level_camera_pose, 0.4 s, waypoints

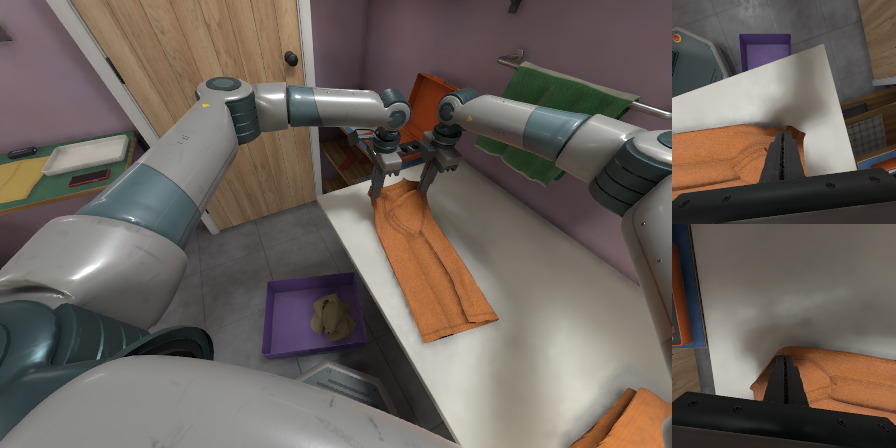R 282 488 556, -1 100 4, 24 4 -97, 3. L 123 484 529, -1 100 4, -24 -4 97, 3. Base. Head 18 50. Camera 570, 0 77 64, 100 0 0
R571622389499600504524504403003 L531621382499600504476496597003 B500500500 E500500

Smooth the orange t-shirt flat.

R572613381499600502523502403004 L533611374499600502477497597000 E503500
